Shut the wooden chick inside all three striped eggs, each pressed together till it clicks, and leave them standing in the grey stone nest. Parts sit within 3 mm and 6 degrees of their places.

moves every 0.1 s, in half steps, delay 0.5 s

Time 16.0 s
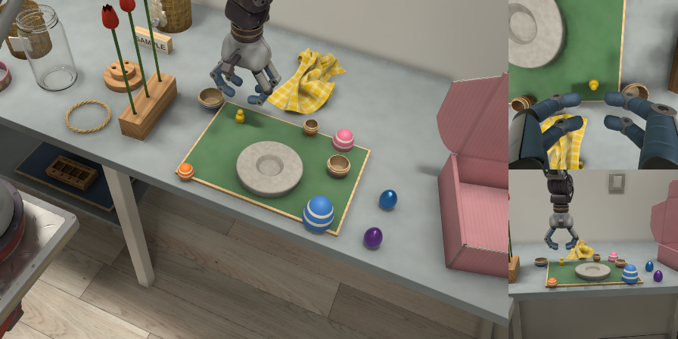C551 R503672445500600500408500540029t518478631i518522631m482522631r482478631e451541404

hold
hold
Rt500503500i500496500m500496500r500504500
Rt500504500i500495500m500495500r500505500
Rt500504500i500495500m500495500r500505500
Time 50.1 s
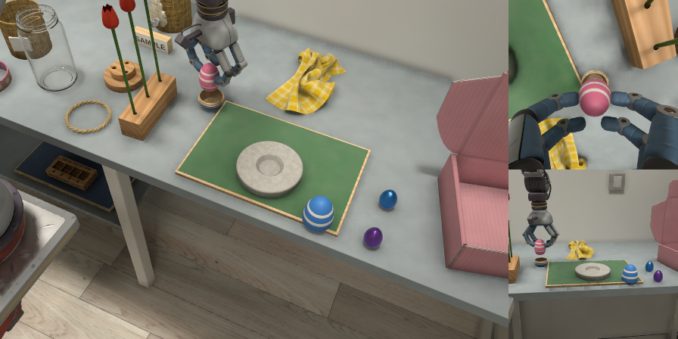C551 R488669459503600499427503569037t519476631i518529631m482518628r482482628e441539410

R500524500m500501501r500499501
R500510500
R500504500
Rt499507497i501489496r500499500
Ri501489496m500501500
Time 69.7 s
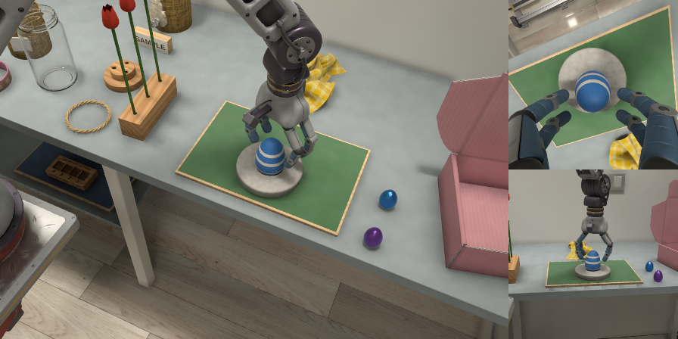C551 R519668410501600502426499568070t518457645i518543645m482543645r482457645e459538385

R480464491
R490484496
hold
hold
hold
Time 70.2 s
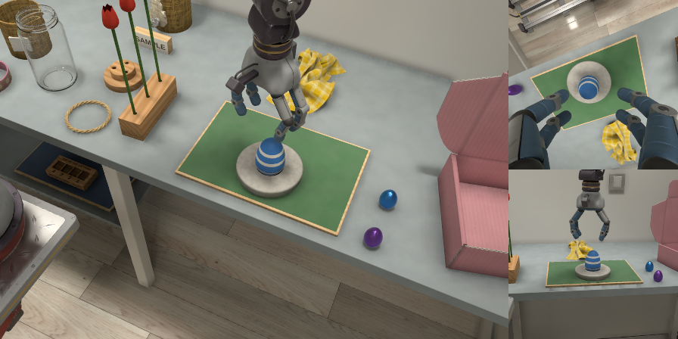C551 R512647407501600502426499568070t518457646i518543645m482543646r482457645e444526378

hold
hold
hold
hold
hold
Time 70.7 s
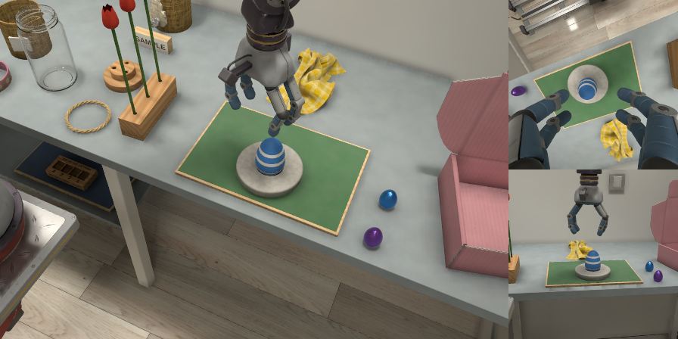C551 R510644406501600502426499568070t518457646i518543645m482543646r482457645e440524376

hold
hold
hold
hold
hold
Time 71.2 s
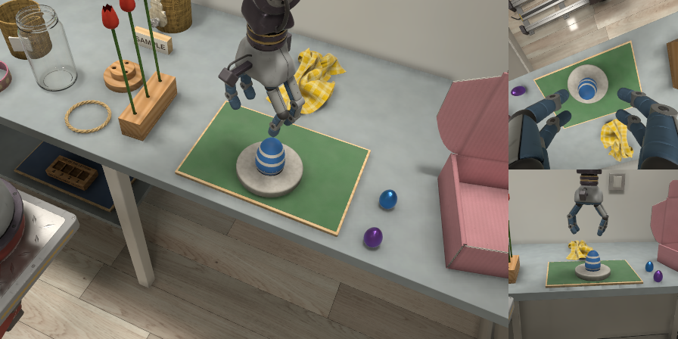C551 R510644406500600502426499568070t518457646i518543645m482543646r482457645e440524376

done
